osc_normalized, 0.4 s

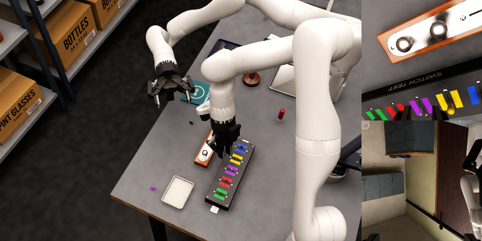R 529 61 231, -50 86 8, -87 -50 0, 85. L 344 97 97, -20 25 -95, -49 -86 -13, 24. Camera 244 704 1143, 22 -53 -82, -94 -35 -2

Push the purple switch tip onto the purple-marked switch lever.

[0.000, 0.000, 0.000, 0.000, 0.000, 0.000, -0.99, 0.290, 0.261, -0.007, -0.110, -0.359, 0.223, 0.45]
